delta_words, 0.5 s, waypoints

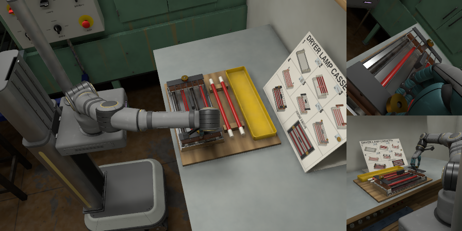R -22 908 651, 1 100 0, -21 0 98, 24, tips 15 20 105, 20 58 106, 5 56 105. Base. Camera 1009, -11 78 62, 99 13 0

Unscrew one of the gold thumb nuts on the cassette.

R left 1 away 1 ccw 2 tipleft 1 open 11t498494500i500504500m500507500 B500500500
